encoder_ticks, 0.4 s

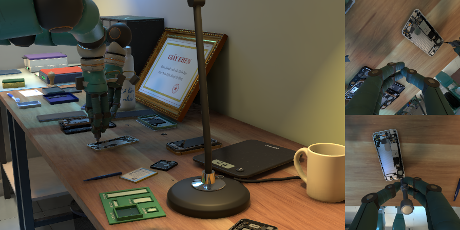R joints 116 56 -91 100 96 -75 154, 515 -115 67, 0 0 -100, 7 -100 0, 4, tips 0 -11 145, 12 10 146, -12 11 146. L joints 108 27 -70 47 -81 95 -95, 581 20 56, -28 -12 -95, -70 -65 29, 0, tips 0 4 144, 12 -4 146, -12 -4 146. Torso joints 382. Base. Camera 172 -1256 391, 43 87 -25, 90 -45 -2
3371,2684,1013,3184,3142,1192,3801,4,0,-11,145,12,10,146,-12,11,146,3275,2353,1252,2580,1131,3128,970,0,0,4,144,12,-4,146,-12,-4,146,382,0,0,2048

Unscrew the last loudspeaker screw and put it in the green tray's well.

3369,2683,1012,3183,3139,1194,3801,0,0,9,134,12,-6,138,-12,-6,138,3275,2353,1252,2580,1131,3128,970,0,0,4,143,12,-3,146,-12,-4,145,382,0,0,2048
